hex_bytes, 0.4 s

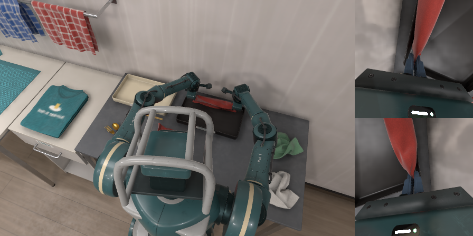R 305 1060 784, 12 95 29, 30 -31 90, 4. L 71 1060 864, 11 95 29, -29 31 -90, 5. Base. Camera 1122, -2 83 56, 100 3 0

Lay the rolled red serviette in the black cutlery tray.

7FF75F8638628047FDF2180189386479C7FA802F10800800800
